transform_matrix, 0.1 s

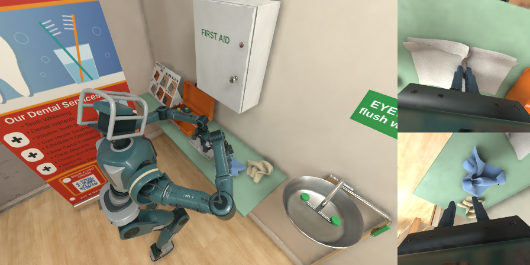R 453 -279 148, 30 -17 -94, 50 87 0, 39. L 490 2 17, 0 0 -100, -1 100 0, 8. Base. Camera -4 -684 935, 41 60 -69, 81 -59 -4
right matrix: -0.815 0.498 0.297 0.453 0.470 0.867 -0.166 -0.279 -0.340 0.004 -0.940 0.148; gripper: 0.039
left matrix: -1.000 -0.008 0.001 0.490 -0.008 1.000 -0.002 0.002 -0.001 -0.002 -1.000 0.017; gripper: 0.008
base: 0.000 0.000 0.000

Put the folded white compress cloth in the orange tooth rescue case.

right matrix: -0.815 0.498 0.297 0.453 0.470 0.867 -0.166 -0.279 -0.340 0.004 -0.940 0.149
left matrix: -1.000 -0.007 0.001 0.490 -0.007 1.000 -0.002 0.002 -0.001 -0.002 -1.000 0.037; gripper: 0.004
base: 0.000 0.000 0.001
